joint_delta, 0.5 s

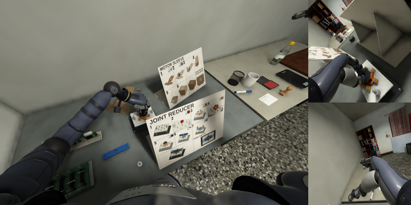R joints 47 86 -6 131 35 -93 119, 471 -468 584, 91 -5 -40, 8 -95 31, 96, tips 15 -12 123, 21 106 124, 4 106 125, -13 107 122, -28 104 102. L joints 38 26 -43 97 72 -74 -41, 492 40 112, 1 -9 -100, -9 99 -9, 9, tips 15 -34 124, 24 -57 126, 6 -59 125, -10 -43 56, -22 -42 51. Torso joints 671. Base. Camera 126 -6 654, 62 -4 -79, -6 -100 0

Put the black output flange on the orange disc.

R498502501500501501501500 L496500500498500505496491t502484495i498508497m500507497r500500500l500500500 B500500500
